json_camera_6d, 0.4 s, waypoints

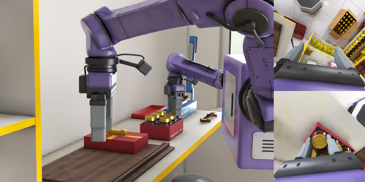R 161 91 1954, -2 99 12, 39 12 -91, 46. L -73 81 955, -1 99 14, -7 14 -99, 94. Base. Camera 1290, 1 -99 -14
{"right": {"position": [0.161, 0.091, 1.954], "rotation": [0.919, -0.035, 0.393, 0.394, 0.118, -0.911], "gripper": 0.046}, "left": {"position": [-0.073, 0.081, 0.955], "rotation": [0.998, 0.020, -0.064, -0.066, 0.138, -0.988], "gripper": 0.094}, "base": [0.000, 0.000, 0.000]}

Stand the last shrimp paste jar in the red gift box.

{"right": {"position": [0.161, 0.092, 1.954], "rotation": [0.919, -0.033, 0.393, 0.394, 0.119, -0.912], "gripper": 0.036}, "left": {"position": [-0.072, 0.081, 0.954], "rotation": [0.998, 0.020, -0.064, -0.066, 0.139, -0.988], "gripper": 0.094}, "base": [0.000, 0.000, 0.001]}
